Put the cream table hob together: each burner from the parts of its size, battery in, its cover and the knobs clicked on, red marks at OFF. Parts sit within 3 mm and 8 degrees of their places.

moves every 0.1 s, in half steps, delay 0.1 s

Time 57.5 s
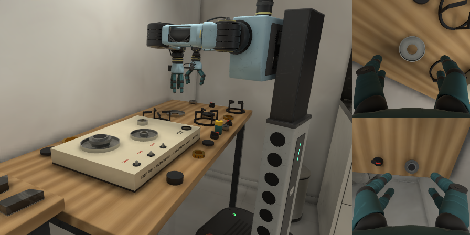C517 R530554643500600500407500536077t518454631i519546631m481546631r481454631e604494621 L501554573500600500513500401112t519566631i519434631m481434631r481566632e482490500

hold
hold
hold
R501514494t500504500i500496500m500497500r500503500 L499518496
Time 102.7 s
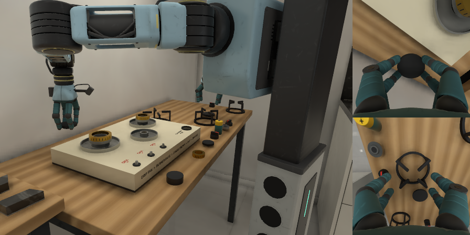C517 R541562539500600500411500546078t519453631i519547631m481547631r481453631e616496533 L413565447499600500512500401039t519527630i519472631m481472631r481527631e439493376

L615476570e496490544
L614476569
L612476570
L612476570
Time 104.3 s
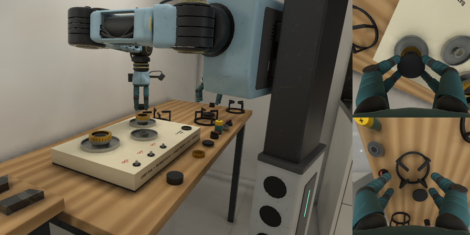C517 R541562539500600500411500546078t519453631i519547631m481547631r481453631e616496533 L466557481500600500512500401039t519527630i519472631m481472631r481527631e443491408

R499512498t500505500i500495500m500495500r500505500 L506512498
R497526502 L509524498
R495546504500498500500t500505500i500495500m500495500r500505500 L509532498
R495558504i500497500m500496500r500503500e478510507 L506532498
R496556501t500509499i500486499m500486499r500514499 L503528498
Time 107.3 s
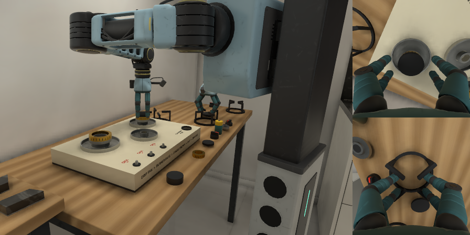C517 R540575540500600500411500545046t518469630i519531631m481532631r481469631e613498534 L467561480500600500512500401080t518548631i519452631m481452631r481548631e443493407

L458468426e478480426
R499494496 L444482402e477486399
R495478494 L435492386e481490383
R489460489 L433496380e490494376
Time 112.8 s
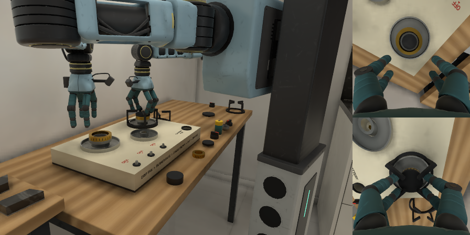C517 R467561481500600499412500547046t518469630i519531631m481531631r481469631e537501515 L432554421500600500512500401080t518548631i519452631m481452631r481548631e450490347

Rt501513498i498479495m498479495r498521495
Rt500504500i499493499m499493499r499507499
Rt500499500i500501500m500501500r500499500
Rt500497500i500503500m500503500r500497500
Rt500496500i500505500m500505500r500496500
Rt501487500i500514500m500513500r500486500
Rt501487500i500514500m500514500r500485500
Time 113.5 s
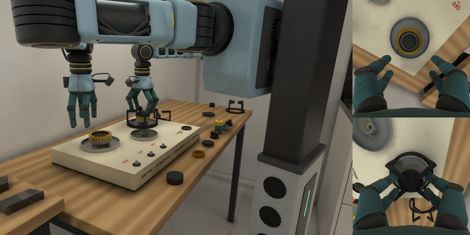C517 R467561481500600499412501547060t518462631i519538631m481538631r481462631e537501515 L432554421500600500512500401080t518548631i519452631m481452631r481548631e450490347

Rt501492500i500508500m500508500r500491500
Rt500498500r500498500
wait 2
Rm500499500
R503496500
R506480501
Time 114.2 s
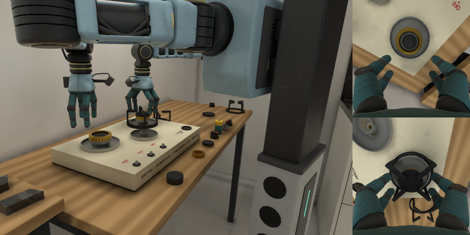C517 R467561481500600499412501547076t518454631i519546631m481546631r481454631e537501515 L432554421500600500512500401080t518548631i519452631m481452631r481548631e450490347

R508464504 L505498504
R520454512 L514496515
R535454526 L527496532
R560466545e550482552 L544494557
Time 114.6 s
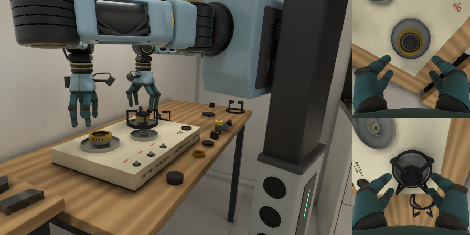C517 R470554483500600499412500547076t518454631i519546631m481545631r481454631e539499518 L434554423500600500512500401080t518548631i519452631m481452631r481548631e449490349

R582480563 L558494579
R598492574 L571492595
R604496579e560502545 L577492600e463488599
R607498579502500499500e607496559 L578492601e465486608
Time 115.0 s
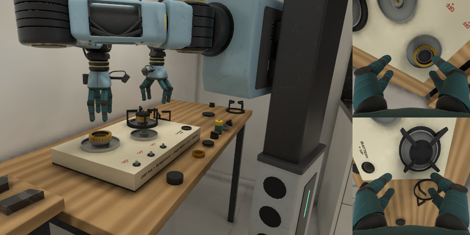C517 R485551495500600499412500547076t518454631i519546631m481545631r481454631e553497529 L445553438500600499512499401080t518548631i519452631m481452631r481548631e442490362

R608498578e613494551 L577492600e474486611
R610498580e620492544 L578494601e482494617
R608498578 L578494601e492498620
R607498579 L578496601e503496624
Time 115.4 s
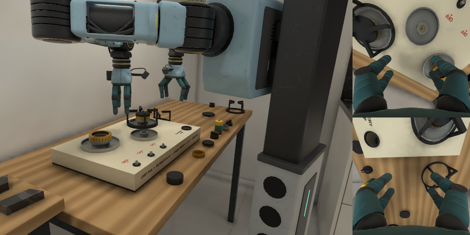C517 R503551508499600500412499547076t518454631i519546631m481545631r481454631e574496538 L458552456500600499512499401080t518548631i519452631m481452631r481548631e439488383

R607498579 L577494602
R607498579 L577496602
R606496578 L577494602
R606496578 L577496602
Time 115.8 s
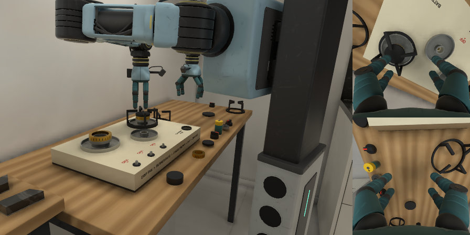C517 R521551522499600500412499547076t518454631i519546631m481545631r481454631e596495539 L471551474500600499512499401080t518548631i519452631m481452631r481548631e442488404

R606498578 L576494601
R603498577 L576494601e556504608
R595498571 L574496599e566500601
R578496556502502499500 L573496598e573502598
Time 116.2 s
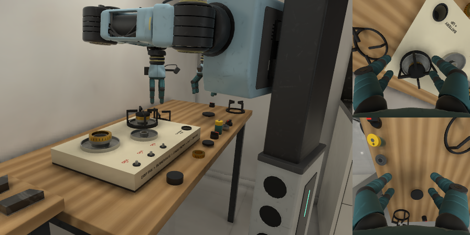C517 R538550536499600499412500547076t518454631i519546631m481545631r481454631e615492534 L484550492500600499512499401080t518548631i519452631m481452631r481548631e451489424

R558498539 L568496591e575506586
R533496523 L555496574e564506567
R515498509502500499500 L538496552e552504548
L521498527e531502527
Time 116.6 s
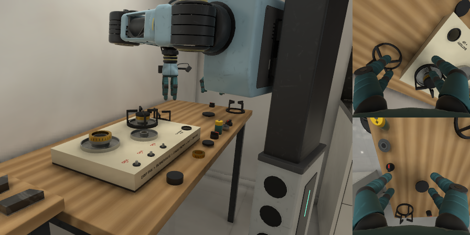C517 R546550542499600500412500548076t518454631i519546631m481545631r481454631e622491530 L495550506500600499512499401080t518548631i519452631m481452631r481548631e463489437

L509498511
hold
hold
hold
hold
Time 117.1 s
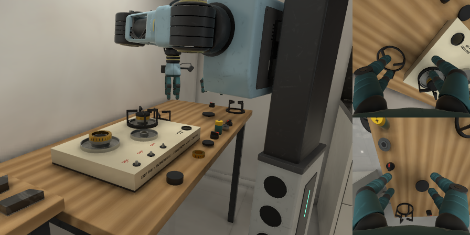C517 R546550542500600500412500548076t518454631i519546631m481545631r481454631e622492530 L496550508500600500512500401080t518548631i519452631m481452631r481548631e465489438

hold
R496500495 L496500495
L495500494
hold
R499498496
hold
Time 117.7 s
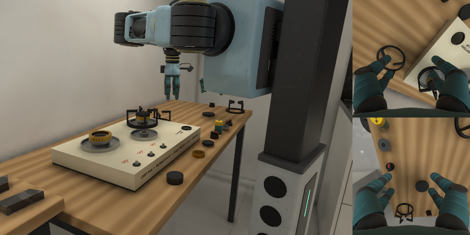C517 R546550541500600500412500548076t518454631i519546631m481545631r481454631e621492531 L495550508500600500512500401080t518548631i519452631m481452631r481548631e464489438

hold
L500498497
B500499500
B500493500
B501485500
B502476500
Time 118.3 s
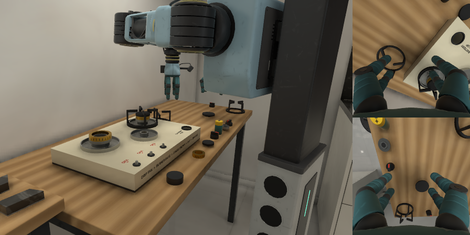C517 R546550542500600501412500548076t518454631i519546631m481545631r481454631e624492533 L496550508500600500512500401080t518548631i519452631m481452631r481548631e466489440

B502467500
B502459501
B502454501
B502449501
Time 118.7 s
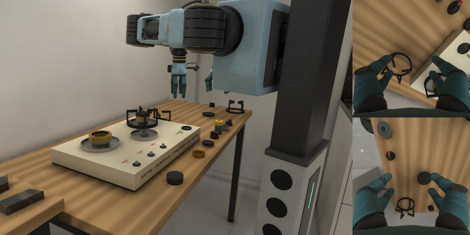C517 R556550554500600500412500547076t518454631i519546631m481545631r481454631e634492546 L506550521500600500512500401080t518548631i519452631m481452631r481548631e477489453

B503445501
B503443501
B503443500
B503443500
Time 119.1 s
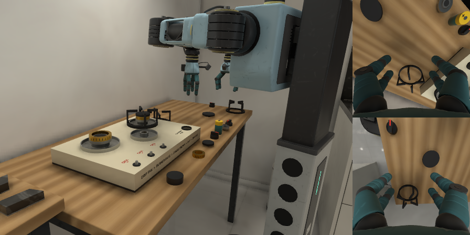C517 R572550573500600500412500547076t518454631i519546631m481545631r481454631e650492565 L521550539500600500513500401080t518548631i519452631m481452631r481548631e493489472

B503445501
B503448501
B502453501
B502459500
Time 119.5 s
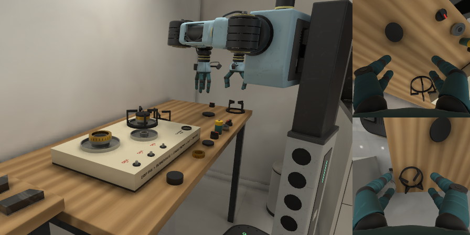C517 R587550591500600500412500547076t518454631i519546631m481545631r481454631e664492583 L537550558500600500513500401080t518548631i519452631m481452631r481548631e507489489

B502466500
B501474500
B501483501
B501492500
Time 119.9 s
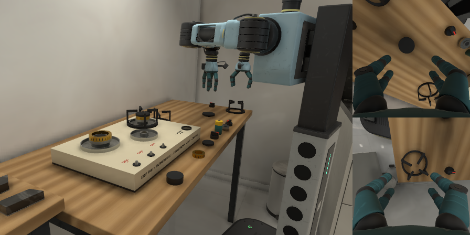C517 R596550602500600500412500547076t518454631i519546631m481545631r481454631e671492592 L545550568500600499513500401080t518548631i519452631m481452631r481548631e515489498

hold
hold
hold
hold
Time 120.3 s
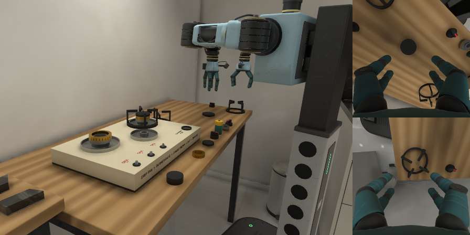C517 R596550602500600500412500547076t518454631i519546631m481545631r481454631e672492593 L545550568500600500513500401080t518548631i519452631m481452631r481548631e515489498

hold
hold
hold
hold
